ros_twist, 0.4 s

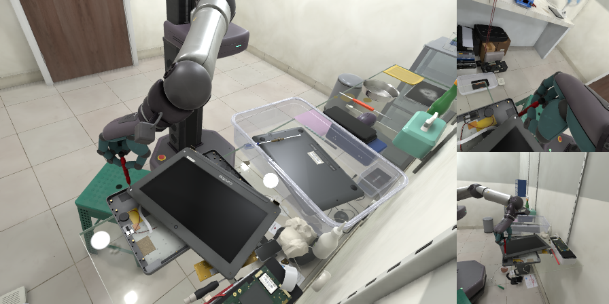R 503 -562 95, 2 -12 -99, -79 -61 6, 1, tips 18 35 106, 19 55 108, 7 45 63, -11 44 56, -22 42 51. Camera 878 -664 503, -48 53 -70, 65 75 12

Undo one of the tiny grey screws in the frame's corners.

twist: {linear: {x: 0.002, y: 0.001, z: 0.000}, angular: {x: 0.00, y: 0.00, z: 0.00}}
gripper: {position: 0.000}
thumb: {thumb_x: 0.000, thumb_y: 0.000, thumb_z: 0.000}
index: {index_x: 0.000, index_y: 0.000, index_z: 0.000}
middle: {middle_x: 0.000, middle_y: 0.000, middle_z: 0.000}
ring: {ring_x: 0.000, ring_y: 0.000, ring_z: 0.000}
little: {little_x: 0.000, little_y: 0.000, little_z: 0.000}
